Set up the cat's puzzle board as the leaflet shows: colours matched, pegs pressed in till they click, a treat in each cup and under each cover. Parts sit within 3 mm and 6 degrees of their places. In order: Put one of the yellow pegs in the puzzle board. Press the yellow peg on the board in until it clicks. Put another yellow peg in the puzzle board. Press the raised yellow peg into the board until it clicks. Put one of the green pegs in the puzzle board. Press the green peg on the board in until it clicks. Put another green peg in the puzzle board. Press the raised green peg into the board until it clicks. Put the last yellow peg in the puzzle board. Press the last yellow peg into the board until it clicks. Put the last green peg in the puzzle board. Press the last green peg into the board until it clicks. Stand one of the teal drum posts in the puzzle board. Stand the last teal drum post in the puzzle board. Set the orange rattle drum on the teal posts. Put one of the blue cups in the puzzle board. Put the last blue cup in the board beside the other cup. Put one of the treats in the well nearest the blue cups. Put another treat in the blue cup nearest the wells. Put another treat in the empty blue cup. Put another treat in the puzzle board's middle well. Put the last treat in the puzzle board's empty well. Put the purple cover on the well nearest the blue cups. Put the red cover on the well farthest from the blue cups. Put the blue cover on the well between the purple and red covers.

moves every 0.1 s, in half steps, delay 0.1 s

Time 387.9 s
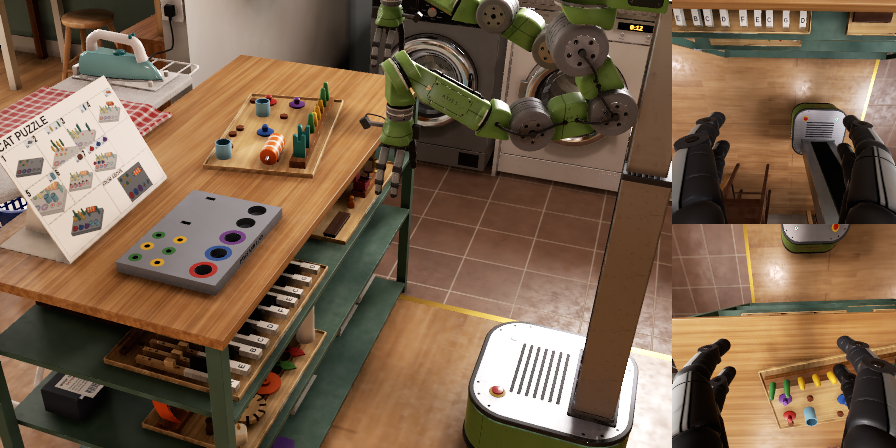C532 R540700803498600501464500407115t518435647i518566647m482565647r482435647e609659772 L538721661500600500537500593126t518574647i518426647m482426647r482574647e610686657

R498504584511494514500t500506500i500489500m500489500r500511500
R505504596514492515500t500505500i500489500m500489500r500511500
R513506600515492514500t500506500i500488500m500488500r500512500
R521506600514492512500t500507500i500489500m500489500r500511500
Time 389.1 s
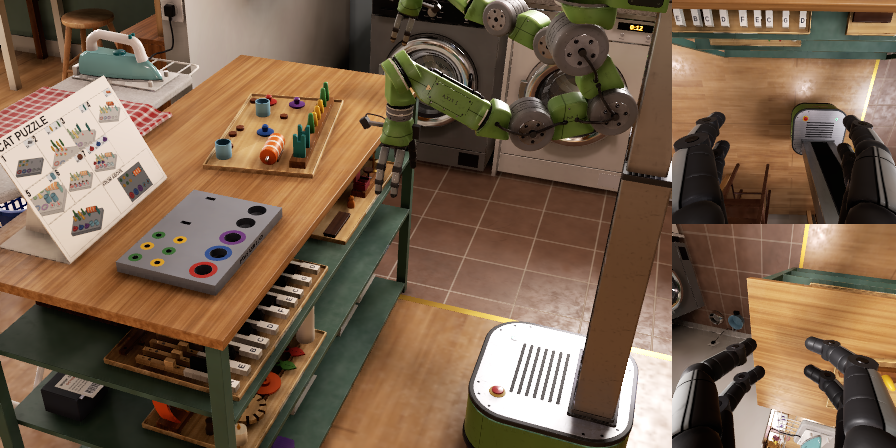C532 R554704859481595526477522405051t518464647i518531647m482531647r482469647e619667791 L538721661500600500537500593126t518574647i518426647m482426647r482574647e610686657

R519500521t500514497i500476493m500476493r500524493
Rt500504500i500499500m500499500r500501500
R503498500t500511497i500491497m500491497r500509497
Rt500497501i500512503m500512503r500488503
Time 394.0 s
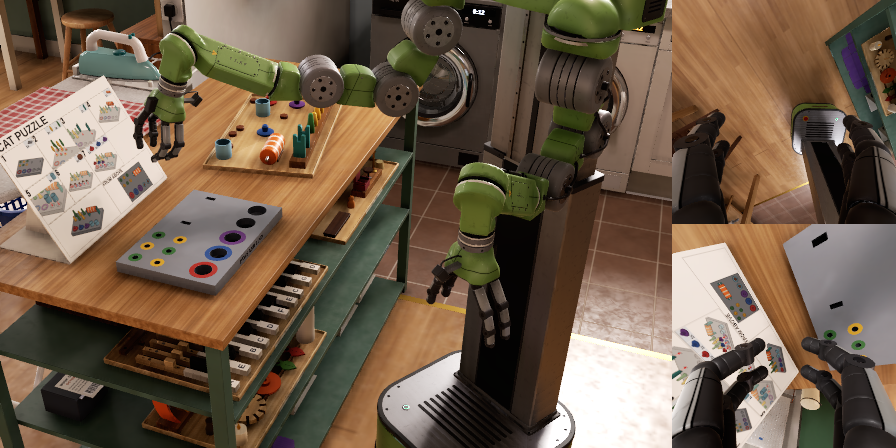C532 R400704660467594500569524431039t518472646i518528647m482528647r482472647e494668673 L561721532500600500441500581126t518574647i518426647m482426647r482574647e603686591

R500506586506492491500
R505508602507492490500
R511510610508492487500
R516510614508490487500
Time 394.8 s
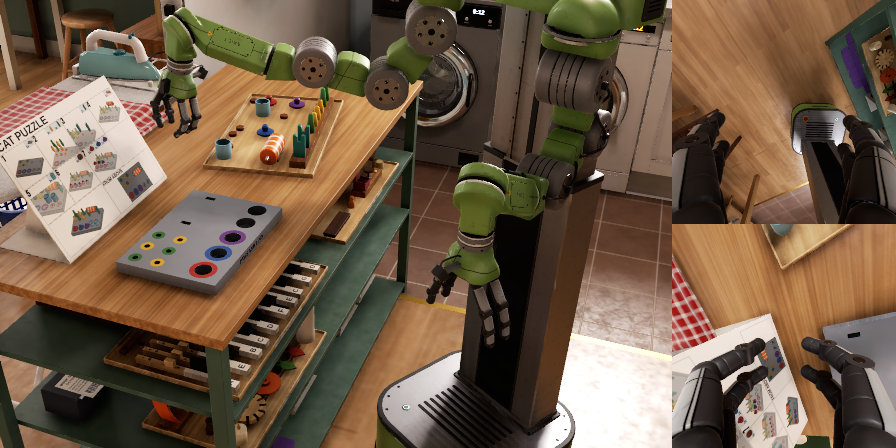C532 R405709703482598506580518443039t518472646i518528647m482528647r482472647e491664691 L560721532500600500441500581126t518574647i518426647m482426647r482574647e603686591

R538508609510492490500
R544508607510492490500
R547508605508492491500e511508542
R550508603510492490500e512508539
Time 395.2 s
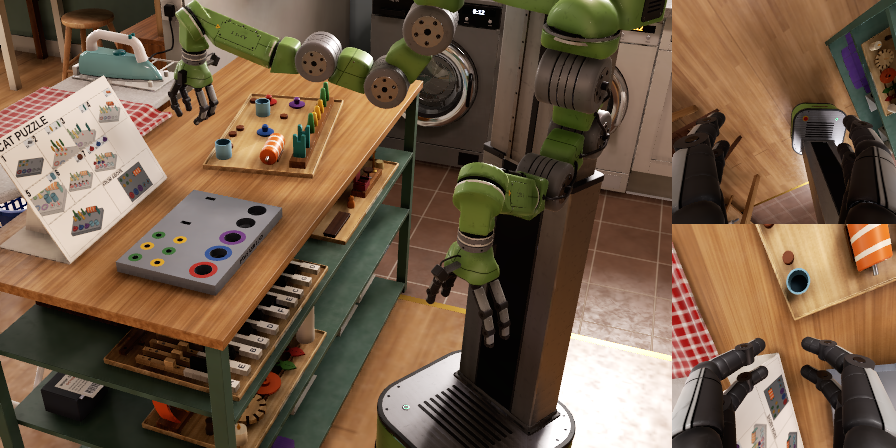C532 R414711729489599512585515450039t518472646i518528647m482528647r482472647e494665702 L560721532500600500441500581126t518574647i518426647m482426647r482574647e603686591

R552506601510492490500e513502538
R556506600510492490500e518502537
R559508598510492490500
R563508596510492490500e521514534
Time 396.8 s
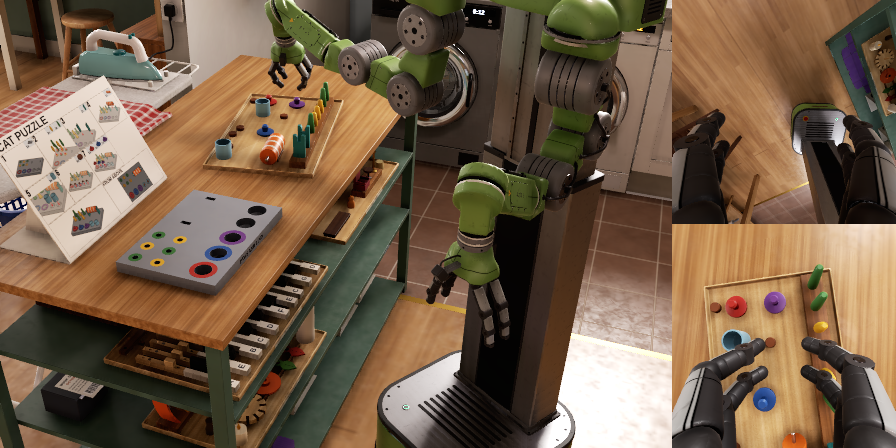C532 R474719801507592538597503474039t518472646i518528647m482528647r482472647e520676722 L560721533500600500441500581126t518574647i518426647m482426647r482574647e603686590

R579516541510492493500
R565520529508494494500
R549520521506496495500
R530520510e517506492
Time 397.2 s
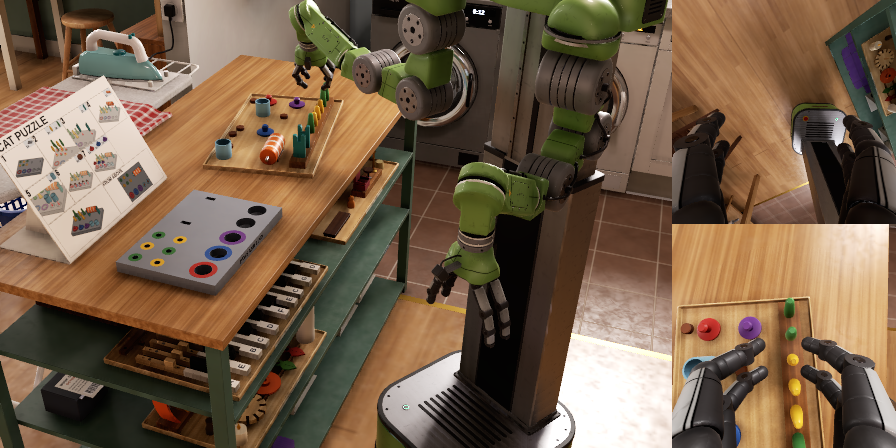C532 R489723810509589544598501479039t518472646i518528647m482528647r482472647e528681721 L561721533500600500441500581126t518574647i518426647m482426647r482574647e603686590

R515516504e508502494
R506508501503500500500
hold
R502498499
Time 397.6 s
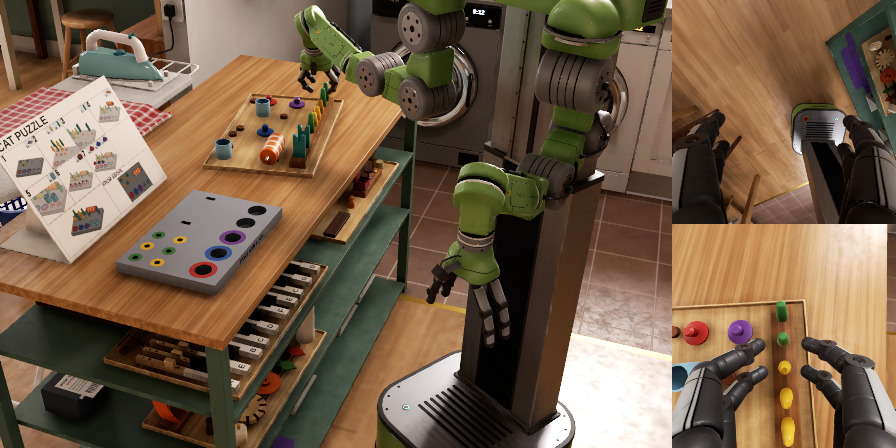C532 R492726811509588546598500480039t518472646i518528647m482528647r482472647e531683720 L560721533500600500441500581126t518574647i518426647m482426647r482574647e603686590

hold
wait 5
R502514496t500504500i500495500m500495500r500505500
R501530494
R502544496t500504500i500495500m500495500r500505500
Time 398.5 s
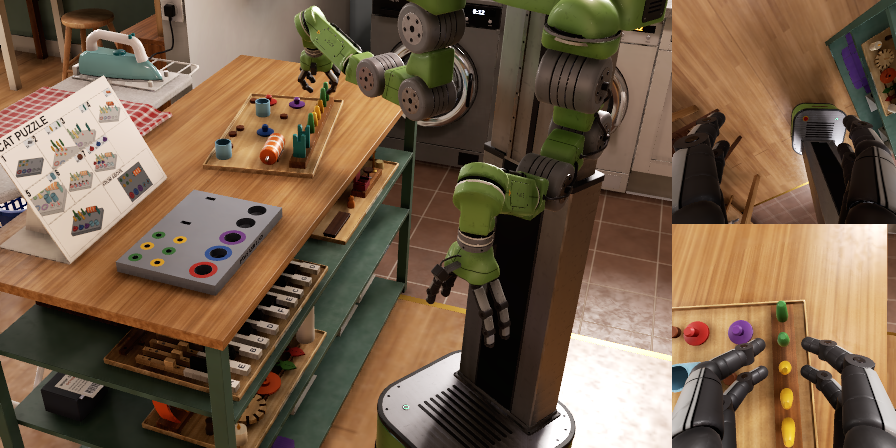C532 R492727811509588546598500480038t518473646i518527647m482527647r482473647e531683720 L561721533500600500441500581126t518574647i518426647m482426647r482574647e603686590

R502548499500500500500t500504500i500495500m500495500r500505500
R503540498t500504500i500495500m500495500r500505500
R502524499t500504500i500495500m500495500r500505500
Rt500504500i500495500m500495500r500505500
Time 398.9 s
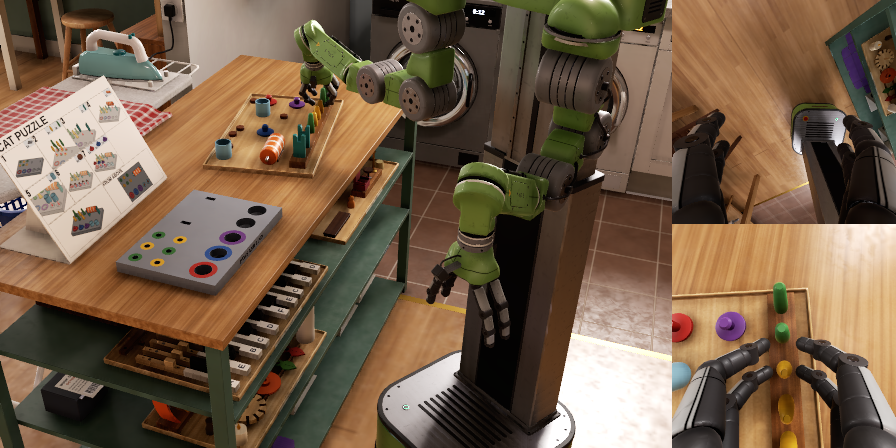C532 R492737810510588546598500480026t518478646i518521647m482521647r482479647e531687719 L560721533500600500441500581126t518574647i518426647m482426647r482574647e603686590

R503502500t500504500i500495500m500495500r500505500
Rt500504500i500495500m500495500r500505500
Rt500504500i500495500m500499500r500501500
Rt500504501i500495500r500500499
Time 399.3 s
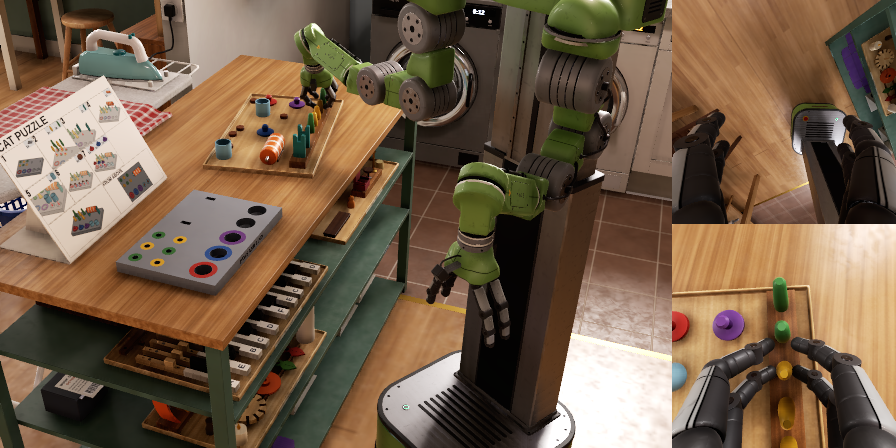C532 R492738810509588546598500480016t518483646i518515647m482516647r482483647e531688719 L561721532500600500441500581126t518574647i518426647m482426647r482574647e603686590

Rt500504500i500495500m500500499r500500499
Rt500504500i500495500
Rt500505500i500495500
Rt500505500i500495500
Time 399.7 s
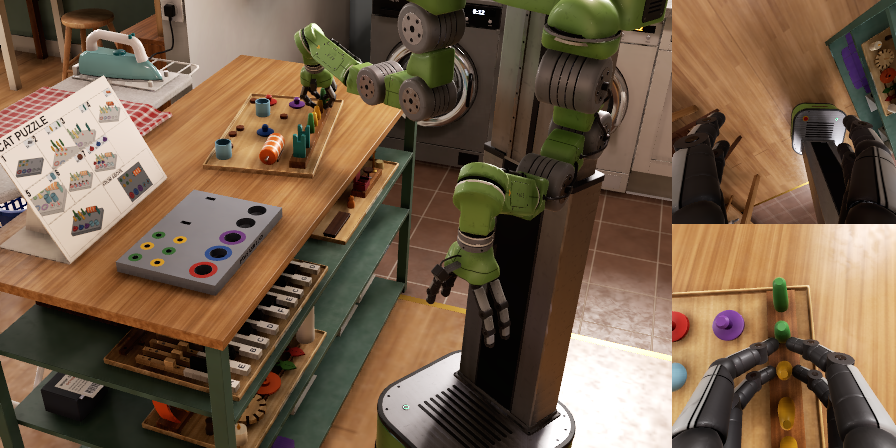C532 R492738810509588546598500480006t518488647i518509647m482517647r482483646e531688719 L561721533500600500441500581126t518574647i518426647m482426647r482574647e603686590

Rt500505500i500496500
R503494498t500505500
R502488499t500508496i500487493m500487495r500513495
R502480499t500518489i500472482m500472486r500528486
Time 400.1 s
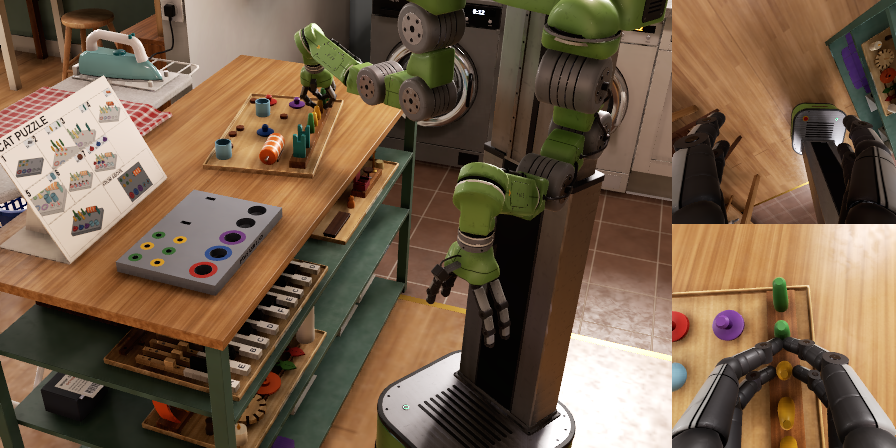C532 R492738810509588546598500480000t518493647i518506647m482517646r482483646e531688719 L560721533500600500441500581126t518574647i518426647m482426647r482574647e603686590

R502476499t500527480i500460468m500460474r500541474
R503472500t500529480i500459467m500458472r500542472
R503470500
R504480499t500527481
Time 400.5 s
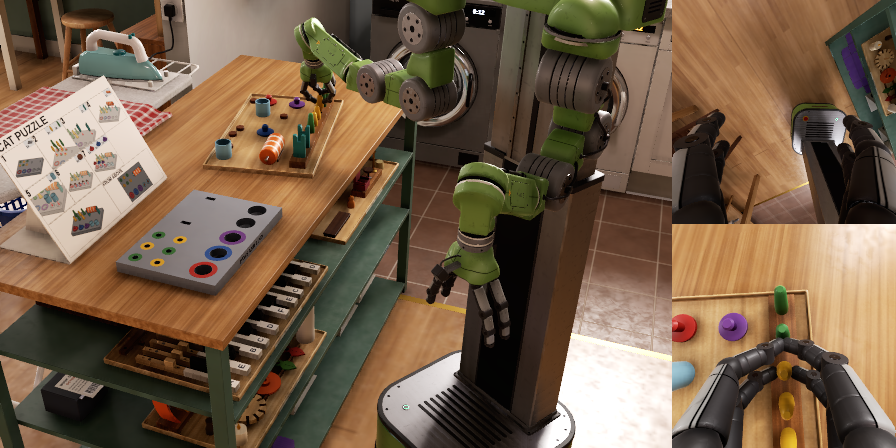C532 R492734810509588546598500480000t518495645i518504646m482514645r482486645e531686719 L561721533500600500441500581126t518574647i518426647m482426647r482574647e603686590

hold
R502498499t500524483i500463471m500462476r500538476
Rt500518488i500470479m500469483r500531483
R499496498t500514491i500475484m500473487r500526487
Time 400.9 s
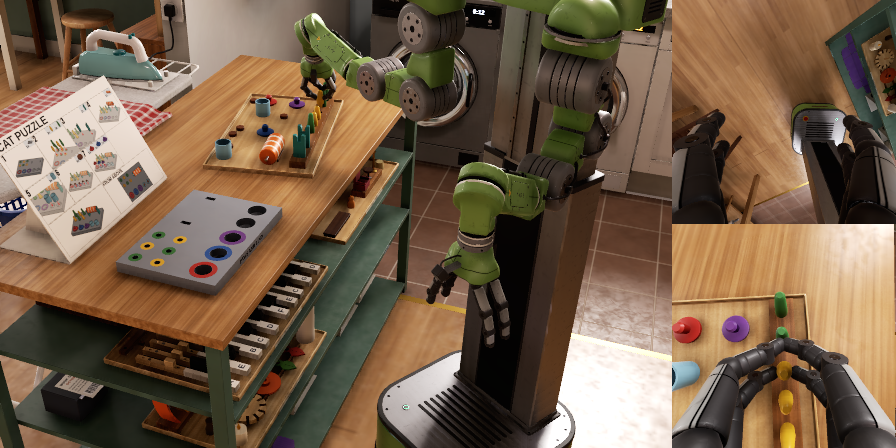C532 R492731810509588546598500480000t518495645i518504646m482514645r482486645e531685719 L561721533500600500441500581126t518574647i518426647m482426647r482574647e603686590

R488486494500496500500t500508494i500484489m500479491r500521491
R474474485499490498500t500497499i500501498m500490498r500510498
R451470472497484500500t500489501i500513502m500498501r500501501
R431474462497478500500t500489502i500514503m500499501
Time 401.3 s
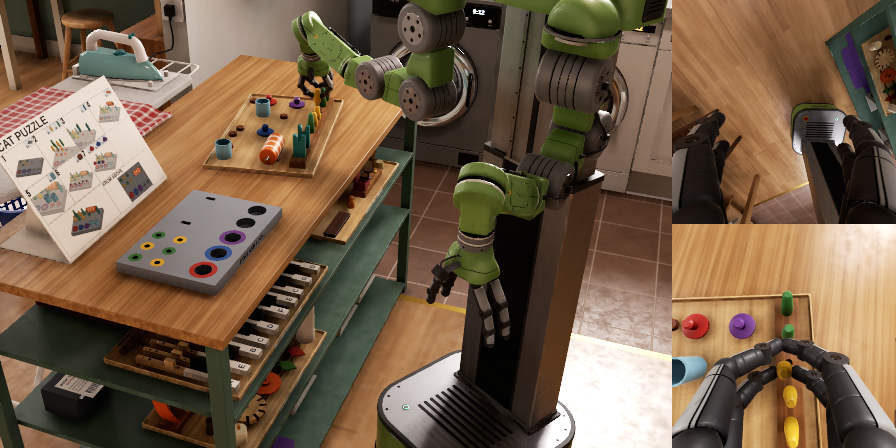C532 R489729809508588546599499483000t518493644i518504644m482515646r482485646e530684719 L561721533500600500441500581126t518574647i518426647m482426647r482574647e603686590

R415480451499474498500t500492502i500511503
R408482442498470497500t500498501
R407484437496468498500t500501500i500501500m500497499r500503499
R410486435497468500500i500499500m500496499
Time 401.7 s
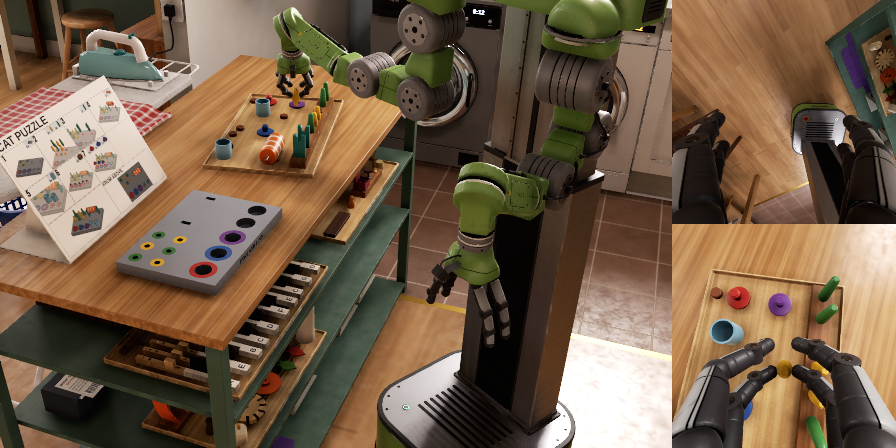C532 R471724799502589545600497502018t518483646i518517647m482516648r482484647e524681717 L561721533500600500441500581126t518574647i518426647m482426647r482574647e603686590

R412490431498470501500t500502500m500496498r500504499
R413490425498470501500m500495498
R416492423497470500500i500499500r500505499
R420492420497468500500r500505498e473488478
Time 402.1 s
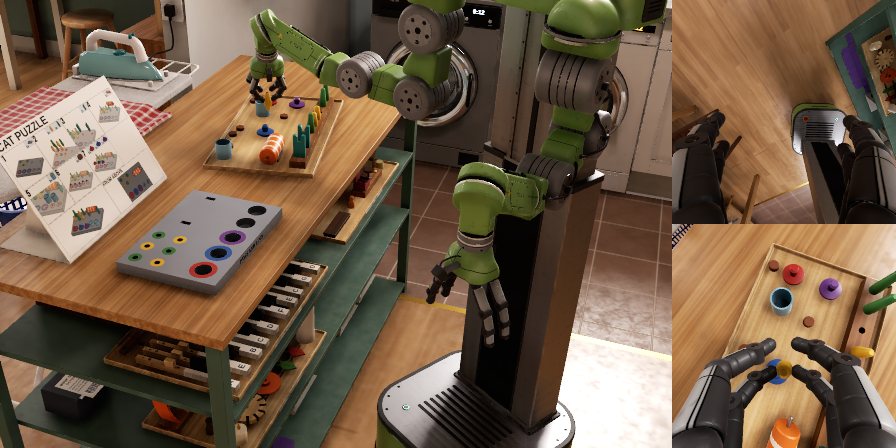C532 R451722784492590544597497524015t518485646i518516647m482516647r482484647e518680713 L560721532500600500441500581126t518574647i518426647m482426647r482574647e603686590

R424492417498468501500i500499500m500495498r500506498e476488475
R428492414498470501500t500501501i500499500e478492474
R431494412498470501500m500494498r500506498e475494474
R434494410498470501500t500501500
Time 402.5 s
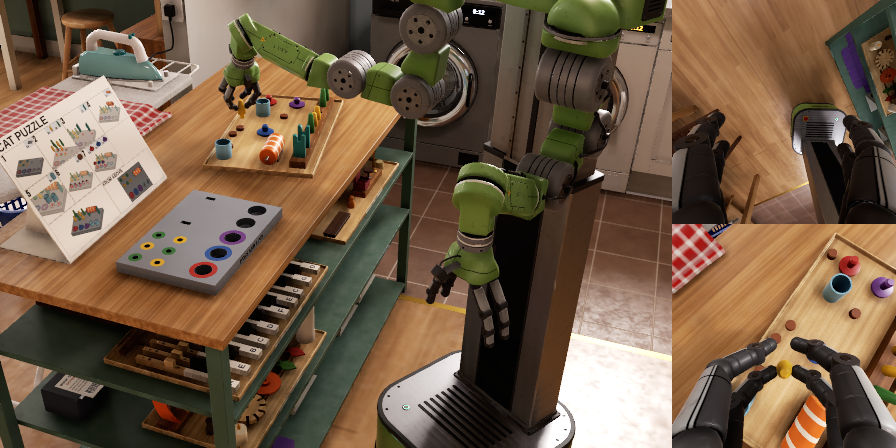C532 R434721767484590540589496545014t518485646i518515647m482516647r482484647e512678708 L560721532500600500441500581126t518574647i518426647m482426647r482574647e603686591

R437494407498470501500
R439494403498472501500m500493498r500507498
R443492402498472501500r500507497
R448496399498470501500
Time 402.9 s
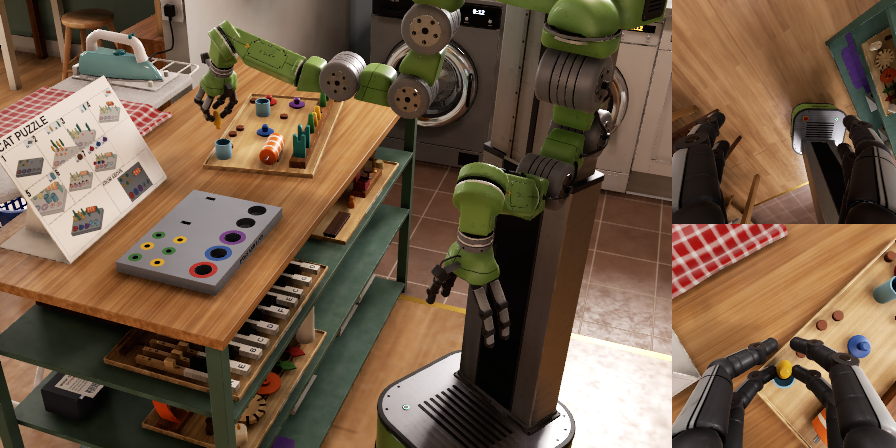C532 R419720747476590535578497563012t518486646i518515647m482516647r482484647e507676702 L560721532500600500441500581126t518574647i518426647m482426647r482574647e603686591

R453494398498470501500r500508497
R456496395498470501500m500492497
R459496393500472503500
R462496391500472503500r500508497
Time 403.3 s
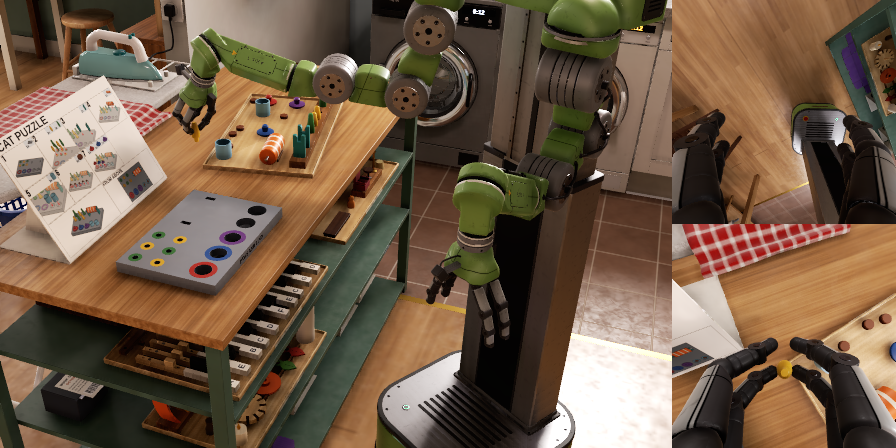C532 R408720726469591529563497578012t518486646i518515647m482516647r482485647e503675695 L560721532500600500441500581126t518574647i518426647m482426647r482574647e603686591

R465496391498472501500
R471496392498472501500m500491497
R474498389498472501500r500509497
R478496389498472504500
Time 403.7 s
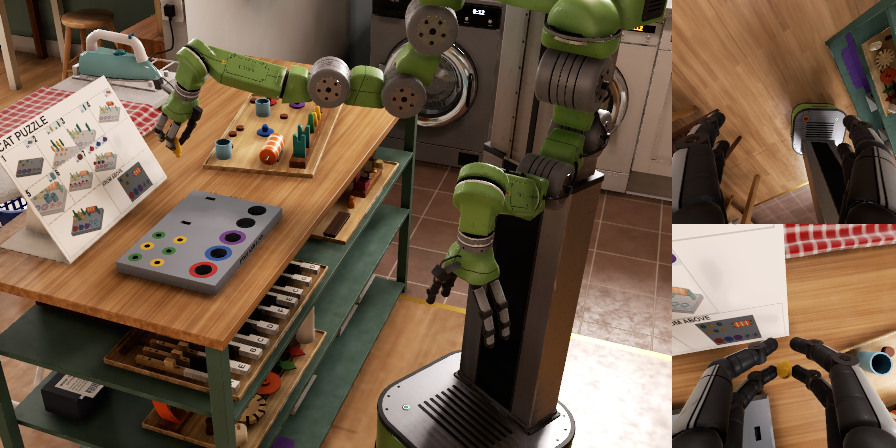C532 R400720702464591522546497589012t518486646i518515647m482515647r482485647e499674687 L560721532500600500441500581126t518574647i518426647m482426647r482574647e603686591

R481498386498472504500
R484498386497472502500m500490497e490490460
R487498387498474501500r500510497e490488460
R491500386500474503500e491492459
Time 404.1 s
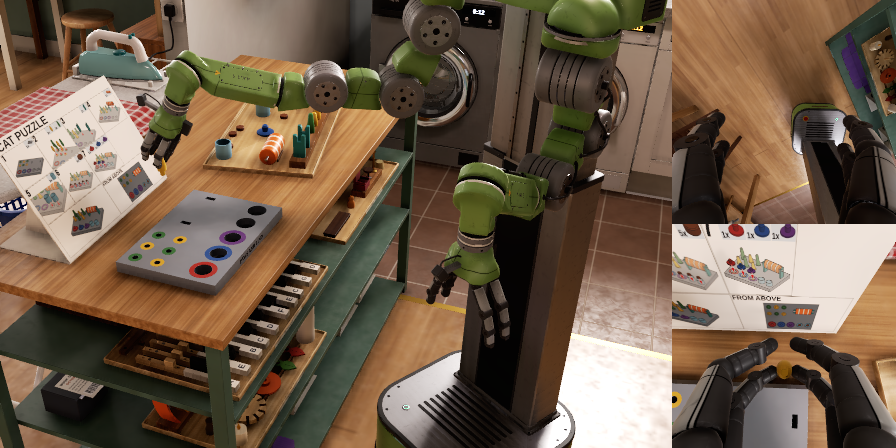C532 R395720678459590513527498596012t518486646i518515647m482515647r482485647e497673679 L561721532500600500441500581126t518574647i518426647m482426647r482574647e603686591

R494502386498474504500e494496459
R497502387498474504500m500490496e493494460
R501504386498474504500r500511496
R504506389497474502500m500489496
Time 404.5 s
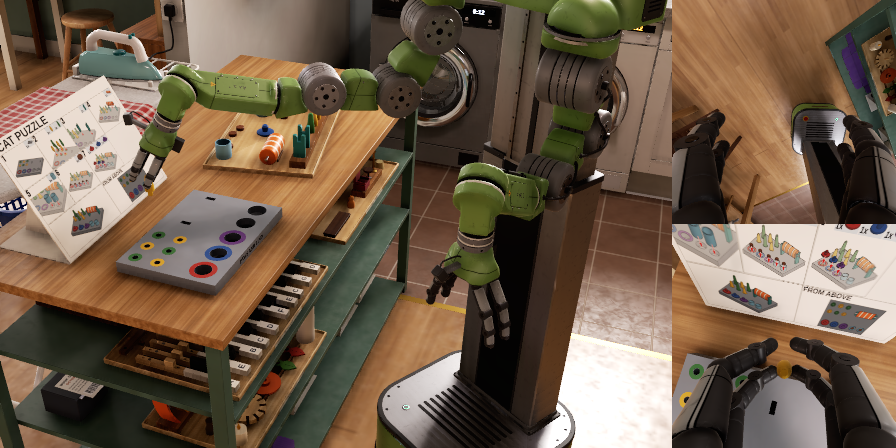C532 R392721654456589505508499600012t518486646i518515647m482515647r482485647e495671670 L560721532500600500441500581126t518574647i518426647m482426647r482574647e603686591

R507508400497476502500
R508510411498480504500
R508516431500484503500
R507516450498488501500m500489496r500512496
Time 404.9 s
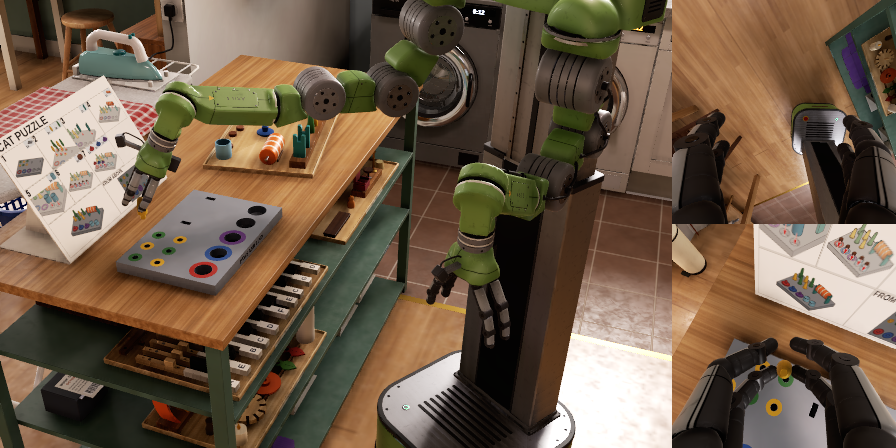C532 R393723631454589496492500600012t518486646i518515647m482515647r482485647e494671662 L561721532500600500441500581126t518574647i518426647m482426647r482574647e603686591

R505514471498492501500r500512495
R505512486
R504506495m500488495
Rr500512495
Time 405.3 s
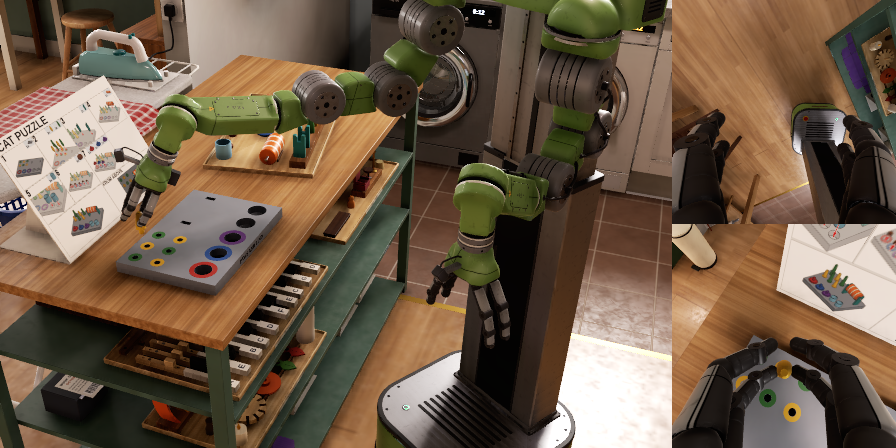C532 R394726624454588493486500599012t518486646i518515647m482515647r482485647e494672659 L561721532500600500441500581126t518574647i518426647m482426647r482574647e603686591

R501498502
Rr500513495
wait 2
Rm500487495
hold
R502498503
hold
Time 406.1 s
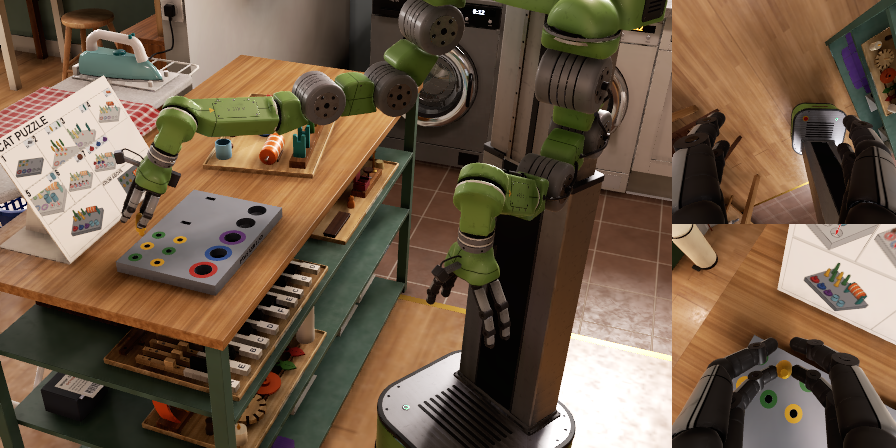C532 R394727624454588493485500599012t518486646i518515647m482515647r482485647e494672659 L561721532500600500441500581126t518574647i518426647m482426647r482574647e603686591

Rr500514495
hold
Rm500486495
R506500501
R510512500r500514494
R514526499m500486494
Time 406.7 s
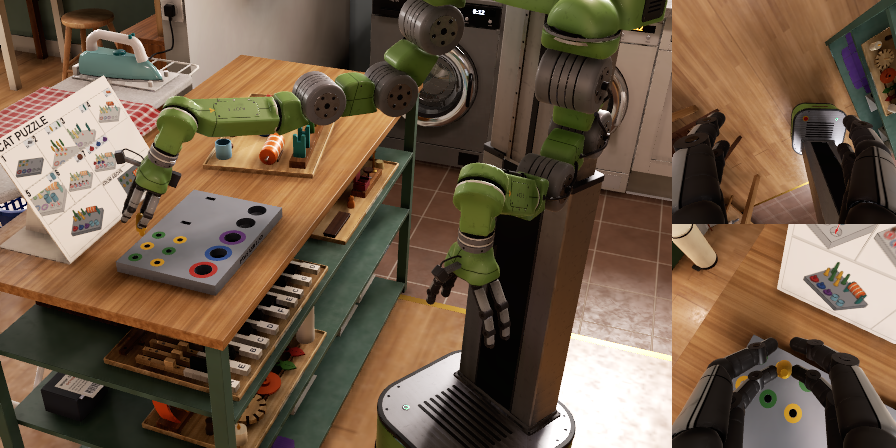C532 R394727624454588493485500599012t518486646i518515647m482515647r482485647e494672659 L561721532500600500441500581126t518574647i518426647m482426647r482574647e603686591

R514526499
R510516500500500503500r500515494
R506506501
Rm500485494
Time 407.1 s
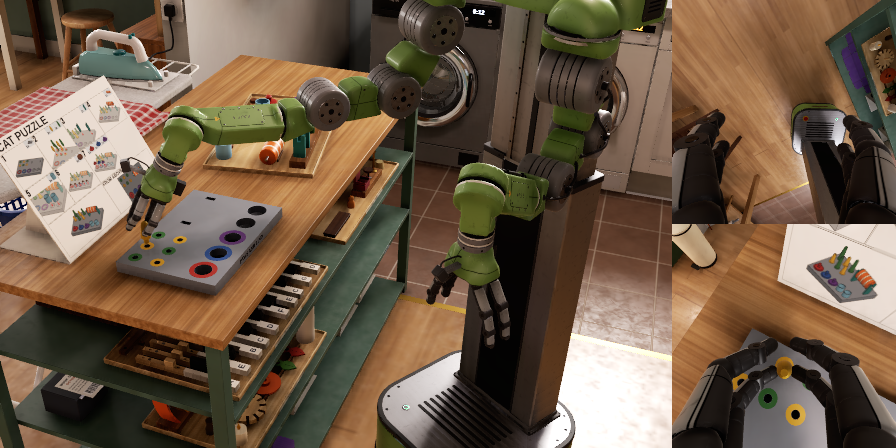C532 R396732623453588493485500599012t518486646i518515647m482515647r482485647e496675659 L561721532500600500441500581126t518574647i518426647m482426647r482574647e603686591

hold
hold
R501502502
R501504502
R503506500
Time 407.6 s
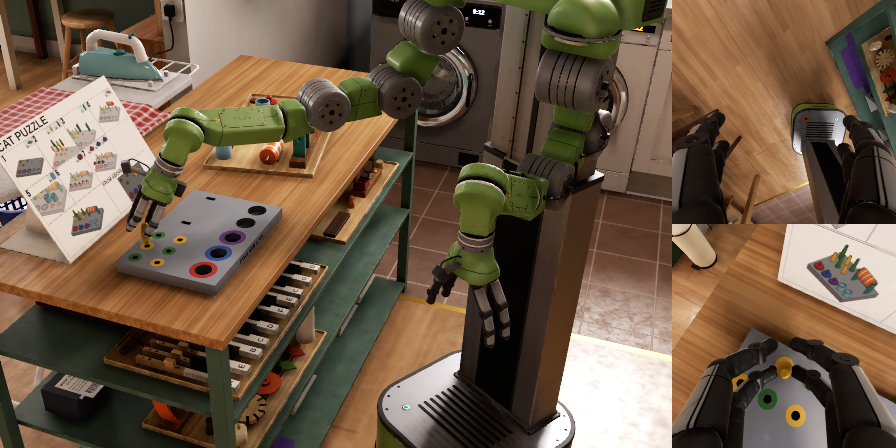C532 R396733623453588493485500599012t518486646i518515647m482515647r482485647e496676659 L561721532500600500441500581126t518574647i518426647m482426647r482574647e603686591

R503506500
R503508500m500484494r500516494
R501510502
R502512503
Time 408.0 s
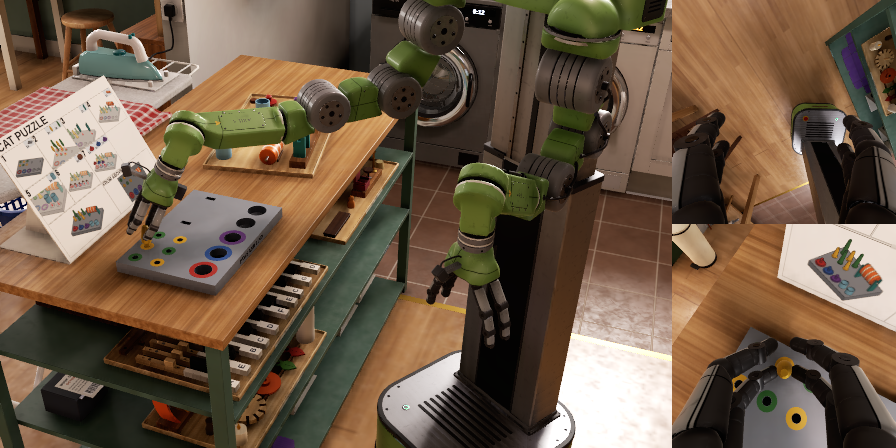C532 R396734623453588493485500599012t518486646i518515647m482515647r482485647e496677659 L561721532500600500441500581126t518574647i518426647m482426647r482574647e603686591

R504512502
R504514502
R503516500m500484493r500516493
hold
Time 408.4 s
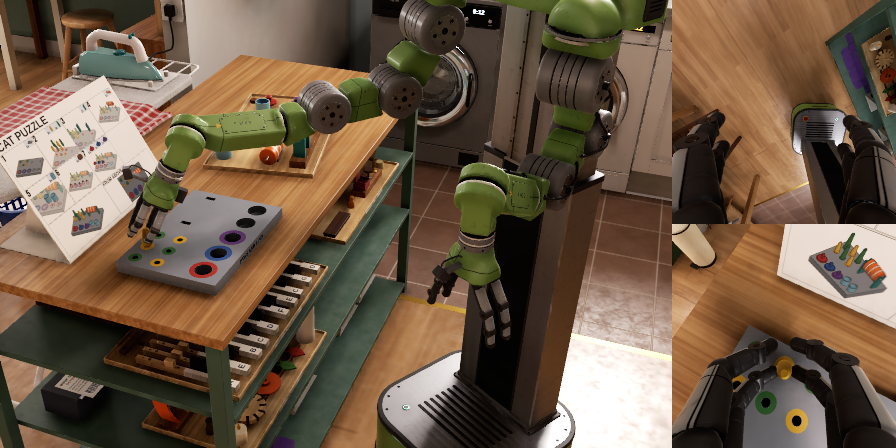C532 R396736623452588493485500599012t518486646i518515647m482515647r482485647e496677659 L561721532500600500441500581126t518574647i518426647m482426647r482574647e603686591

R501510502
hold
Rm500483494
Rt500496500i500503499m500487494r500513494
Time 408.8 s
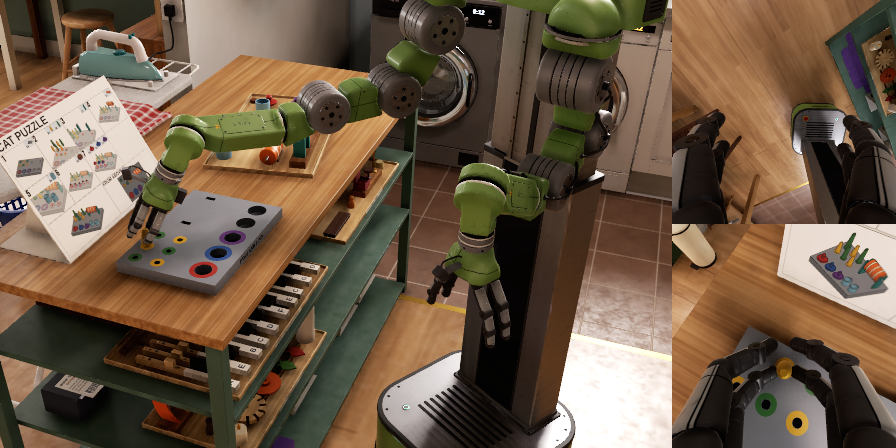C532 R396736623452588493485500599012t518486646i518515647m482515646r482485646e496677659 L561721532500600500441500581126t518574647i518426647m482426647r482574647e603686591

R504506502t500491500i500508499m500493495r500507495
R504504502t500489500i500511500m500498496r500502496
R504500502m500500497r500500497
R502494503m500501498r500499498
R501480502m500503500r500498500
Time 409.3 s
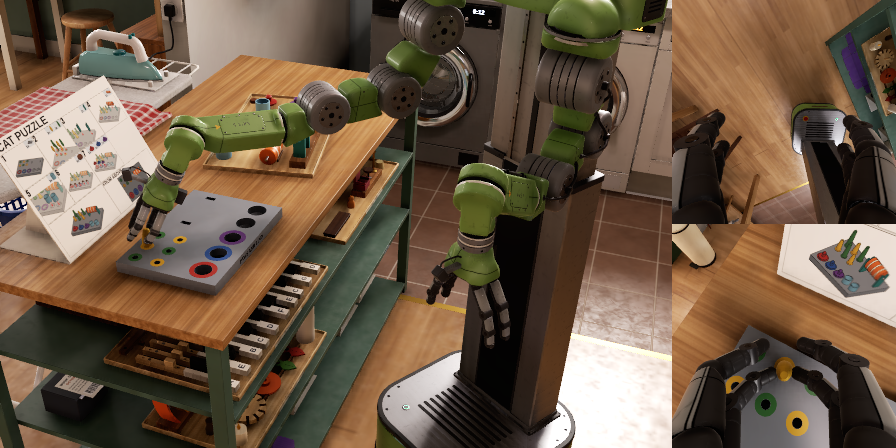C532 R396737623453588493485500599032t518476646i518524646m482516644r482484644e496678659 L560721532500600500441500581126t518574647i518426647m482426647r482574647e603686591

R503468500m500504501r500497501
R503458500m500507503r500494502
R504458502m500507503r500493503
R501470502r500494502
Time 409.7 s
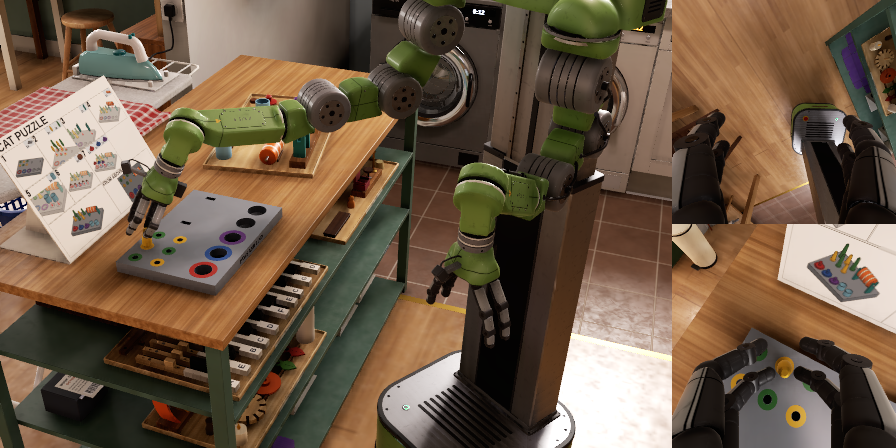C532 R396732623453588493485500599035t518475646i518525647m482520644r482481644e496676659 L561721532500600500441500581126t518574647i518426647m482426647r482574647e603686591

Rm500503501
hold
hold
Rt500502500i500497500m500498500r500502500
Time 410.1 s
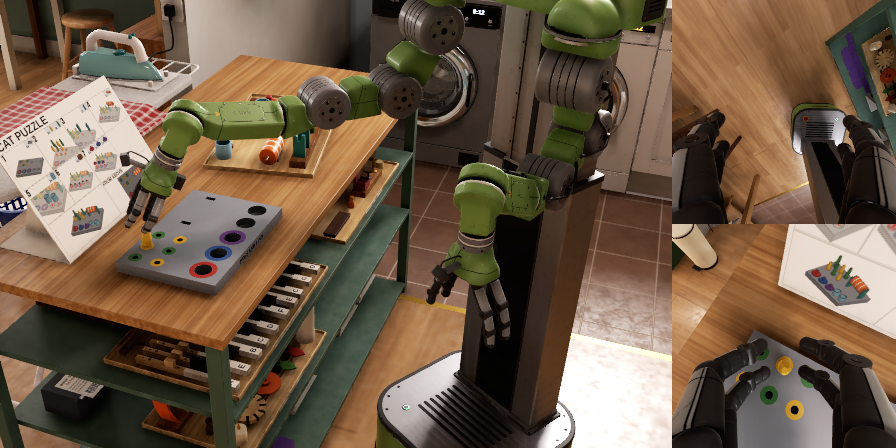C532 R396728623453588493485500599035t518475646i518525647m482525646r482475646e496675659 L561721532500600500441500581126t518574647i518426647m482426647r482574647e603686591

Rt500504500i500495500m500495500r500504500
Rt500504500i500495500
Rt500504500i500495500m500495500r500504500
Rt500504500i500495500m500495500r500504500
Rt500504500i500495500m500495500r500504500
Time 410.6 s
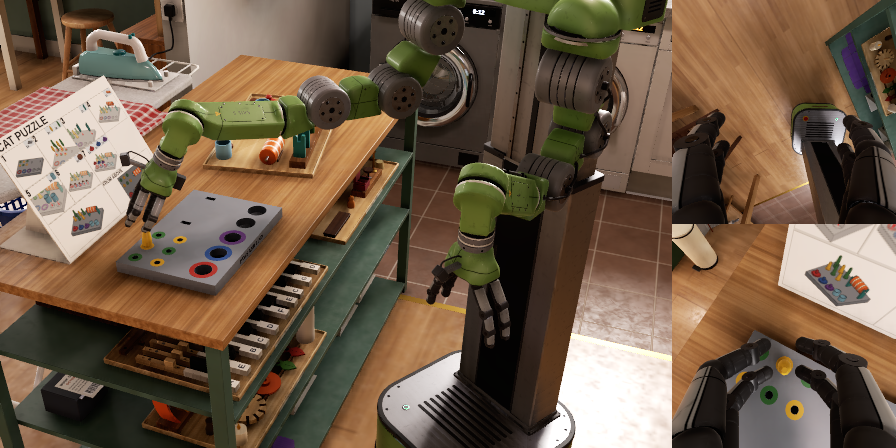C532 R396728623453588493485500599025t518479646i518520647m482520646r482479646e496675659 L561721532500600500441500581126t518574647i518426647m482426647r482574647e603686591

Rt500504500i500495500m500495500r500504500
Rt500504500i500495500m500495500r500504500
Rt500504500i500495500m500495500r500504500
Rt500504500i500495500m500495500r500504500
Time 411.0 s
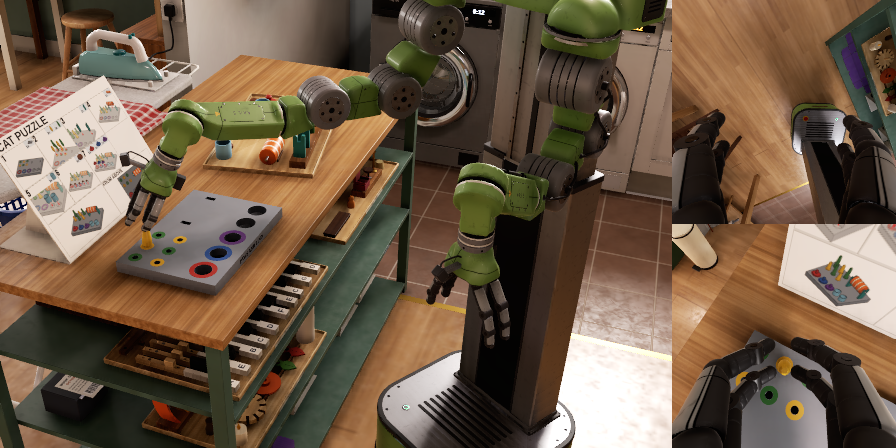C532 R396728623453588493485500599015t518484646i518515647m482515646r482483646e496675659 L561721532500600500441500581126t518574647i518426647m482426647r482574647e603686591

Rt500504500i500495500m500495500r500504500
Rt500504500i500495500m500495500r500504500
Rt500504500i500495500m500495500r500504500
Rt500504500i500495500m500495500r500504500
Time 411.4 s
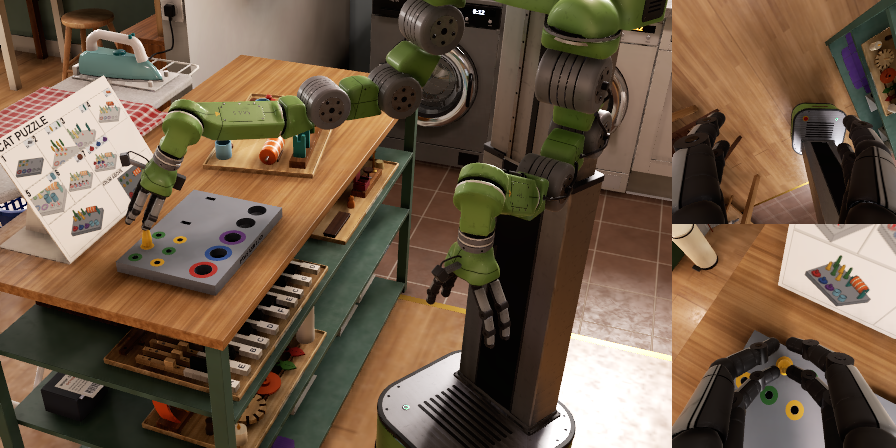C532 R396728623453588493485500599005t518489646i518509647m482509647r482488646e496675659 L561721532500600500441500581126t518574647i518426647m482426647r482574647e603686591

Rt500504500r500504500
Rt500504500r500504500
Rt500504500r500505500
Rt500503499i500494498m500495498r500504499
R501496502t500504498i500492497m500493497r500506498
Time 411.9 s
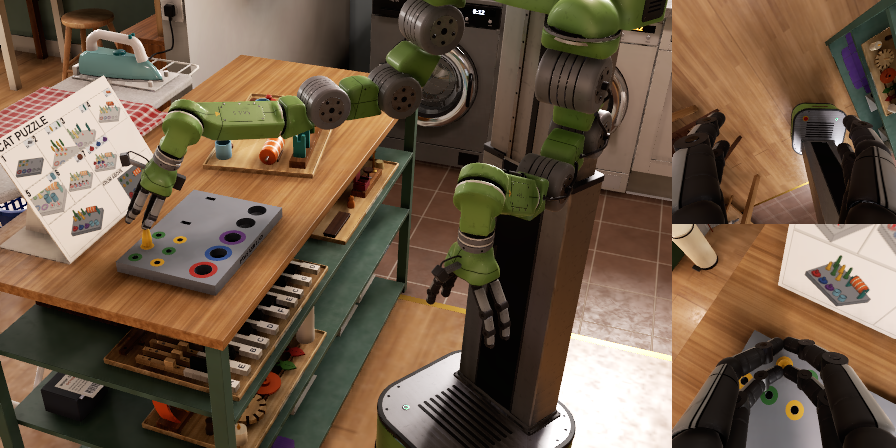C532 R396728623453588493485500599000t518493647i518507648m482506647r482492647e496675659 L561721532500600500441500581126t518574647i518426647m482426647r482574647e603686591

Rt500504498
R501496502i500493497
hold
R501500502
R501504502
R501506502t500504498i500494497
